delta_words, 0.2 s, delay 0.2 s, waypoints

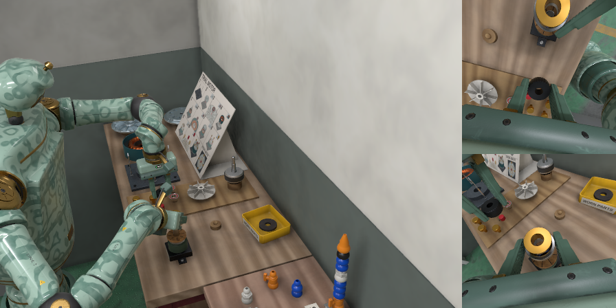R -203 843 1091, 24 60 76, 95 0 -30, 49. L -250 819 1192, 1 100 1, -93 2 -37, 35. Camera 973, -2 50 86, 100 4 0

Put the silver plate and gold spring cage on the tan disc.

R left 1 down 3 cw 1 close 10 L up 1 near 1 tipaway 0 close 10
